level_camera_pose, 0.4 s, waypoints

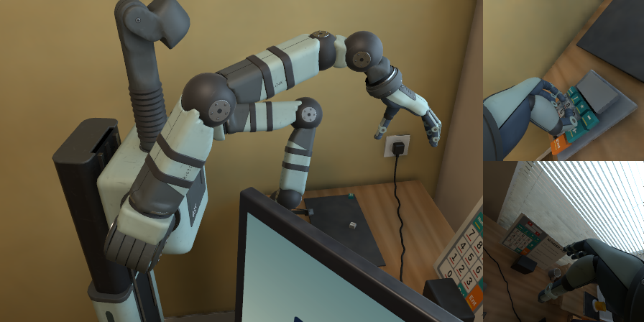R 291 501 801, 0 100 0, 99 0 -16, 81, tips 13 -10 103, 18 89 104, 3 90 105, -11 90 102. L 65 1036 1148, 1 100 -1, 13 -1 -99, 10, tips 14 -23 91, 15 -53 92, 6 -37 54, -8 -35 48. Base. Camera 1065, -3 56 83, 100 6 0
R573625450500600500599500484081t500500500i500500500m500500500r500500500 L516759537501600499513499401010t500500500i500500500m500500500r500500500 B500500500

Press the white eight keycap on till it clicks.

L516759537501600499513499401000t500495499i500508500m500501508r500501507
